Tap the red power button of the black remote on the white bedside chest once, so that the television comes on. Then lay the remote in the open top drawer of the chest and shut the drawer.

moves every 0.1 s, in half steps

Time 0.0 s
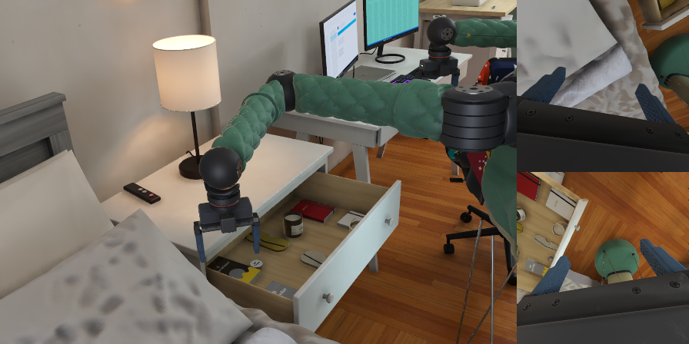C527 R635653672500600500598500519110e761612676 L472675498500600500598500519110e512619615

R503498497 L501496498500500500460
L500498513500498500460
L496498533502498501460
R503496500 L490496562503496503463
L484496584504492501500
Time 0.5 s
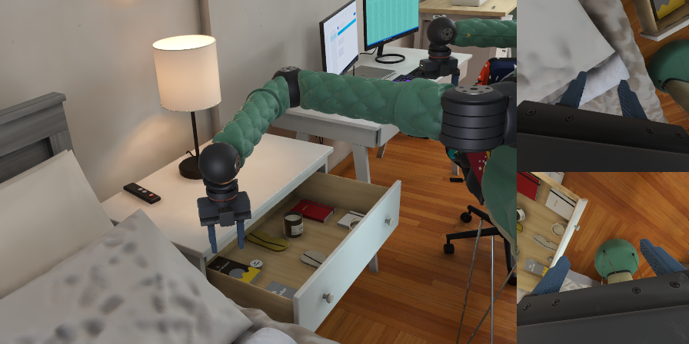C527 R635653672500600500598500519110e761613676 L470675507499600501598500521050e516618620

L480498601504490501500
L479498608506490502500e578496563
L479496608505490504500e580496560
L478498607505490504500
L475498610506490502500
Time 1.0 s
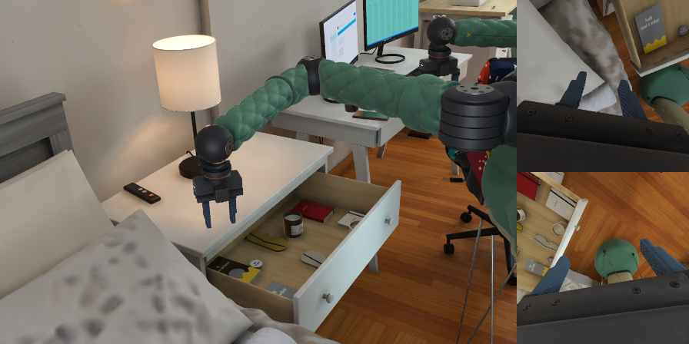C527 R635653672500600500598500519110e760612676 L464676535497600505595501531050e534614634

R503498497 L474500609506490502500
L472500607506492502500
L469502605506492502500
L463506605506490502500
L460508600505490504500e544506522
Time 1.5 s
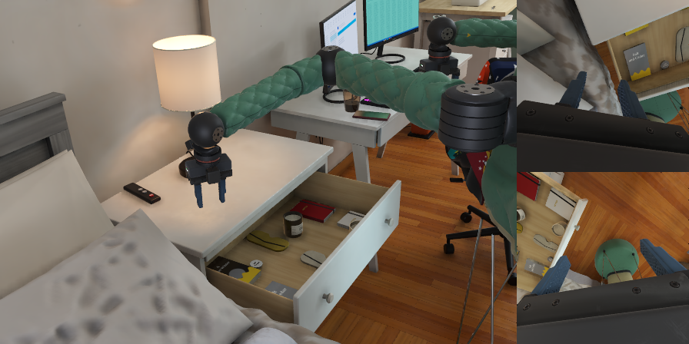C527 R635653672500600500598500519110e760612676 L456678564495599509592501539050e548610642

L456510599505490504500
L453510599505490504500
L449512598506490502500
L445516593506490502500
L441518592506490502500
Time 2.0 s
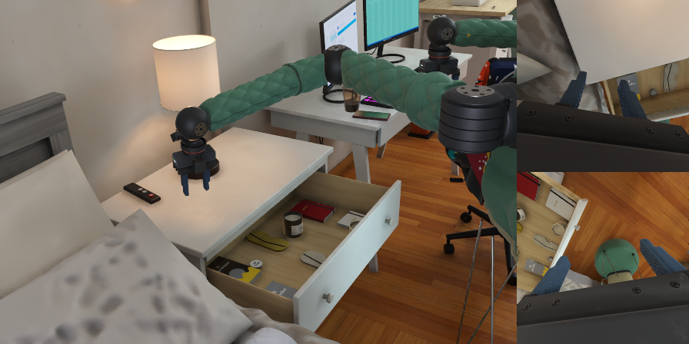C527 R635653672500600500598500519110e760613676 L442682589492599512588501547050e553611645

L438520589505490504500
L435522586505490504500
L433524585505490504500
L430524583507490504500
L432524581507490504500
